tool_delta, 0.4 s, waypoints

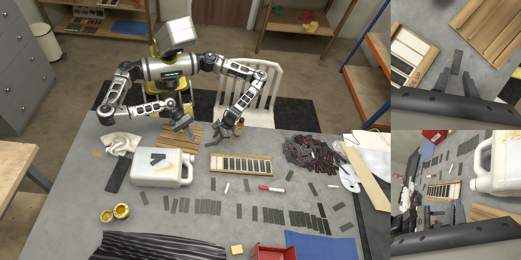R 32 1001 681, 59 64 -50, -81 52 -28, 1. L 166 1103 744, -32 94 -10, -30 0 95, 33. Base. Camera 1848, 4 81 59, 100 -4 0

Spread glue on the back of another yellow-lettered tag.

R425507552507502509499 B500500500
